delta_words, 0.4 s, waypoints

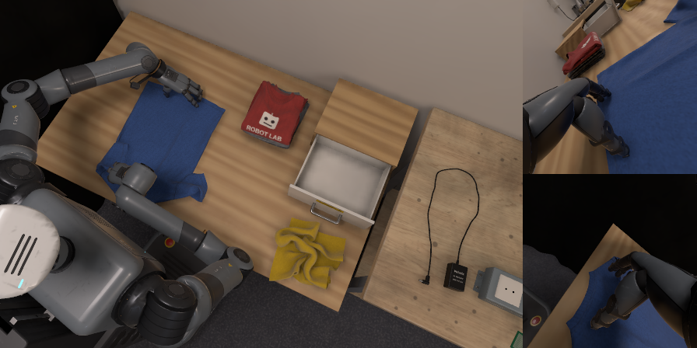R -433 1142 325, -1 100 0, -88 -1 47, 94, tips 17 -8 123, 29 102 125, 6 102 125, -18 102 121. L -290 1180 665, 2 100 -1, -96 2 26, 96, tips 17 11 122, 29 -104 124, 6 -105 124, -18 -105 121. Base. Camera 1196, 0 95 30, 100 0 0

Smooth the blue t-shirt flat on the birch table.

R right 53 up 14 away 6 cw 5 open 1t500500500i500500500m500501500r500500501 L right 8 down 2 away 19 tipaway 0t500500500i500500500m500501500r500500500
